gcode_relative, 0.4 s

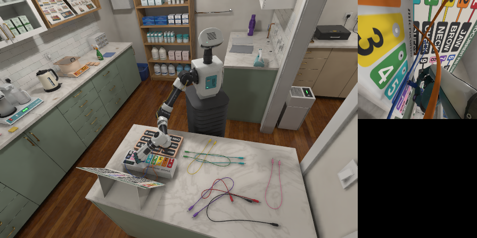R 394 -653 965, -42 -71 -56, 86 -51 0, 0, tips 16 39 105, 20 54 108, 7 45 63, -10 43 56, -22 42 51. Base. Camera 1122 -451 1898, -73 12 -68, 24 97 -9

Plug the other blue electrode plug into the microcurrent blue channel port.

G91 G1 X4.8 Y15.3 Z6.4 A-2.4 B1.5 C-0.1 S0.0
